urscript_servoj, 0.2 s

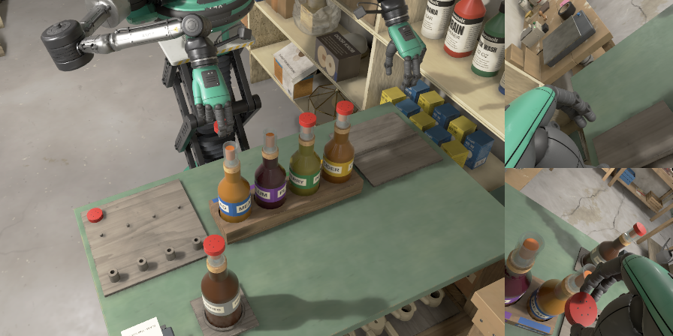R joints 90 48 -76 109 59 -88 65, 524 -155 290, -1 -1 -100, 99 -14 -1, 35, tips 15 22 124, 24 72 125, 6 71 125, -10 42 56, -22 42 51. L joints 99 76 -91 107 -109 65 -140, 521 341 257, 0 -1 -100, -100 -7 0, 53, tips 15 -13 124, 24 -80 126, 7 -81 125, -10 -40 66, -22 -40 59. Torso joints 341. Base. Camera 1367 -437 1043, -65 27 -71, 41 91 -3
servoj([1.5776, 0.8381, -1.3211, 1.8948, 1.0343, -1.5402, 1.1346]) # right
rq_move(163) # right
set_thumb([0.015, 0.022, 0.124]) # right
set_index([0.024, 0.072, 0.125]) # right
set_middle([0.006, 0.071, 0.125]) # right
set_ring([-0.010, 0.042, 0.056]) # right
set_little([-0.022, 0.042, 0.051]) # right
servoj([1.7215, 1.3228, -1.5854, 1.8723, -1.9086, 1.1278, -2.4452]) # left
rq_move(115) # left
set_thumb([0.015, -0.013, 0.124]) # left
set_index([0.024, -0.080, 0.126]) # left
set_middle([0.007, -0.081, 0.125]) # left
set_ring([-0.010, -0.040, 0.066]) # left
set_little([-0.022, -0.040, 0.059]) # left
set_torso([0.341])
set_base([0.000, 0.000, 0.0000])

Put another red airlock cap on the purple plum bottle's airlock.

servoj([1.6204, 0.6816, -1.3258, 1.7329, 1.0471, -1.5127, 1.0551]) # right
rq_move(202) # right
set_thumb([0.016, 0.030, 0.123]) # right
set_index([0.023, 0.067, 0.125]) # right
set_middle([0.006, 0.068, 0.125]) # right
set_little([-0.021, 0.042, 0.051]) # right
servoj([1.7198, 1.3233, -1.5863, 1.8727, -1.9090, 1.1255, -2.4446]) # left
set_index([0.024, -0.081, 0.126]) # left
set_base([0.000, 0.000, 0.0002])
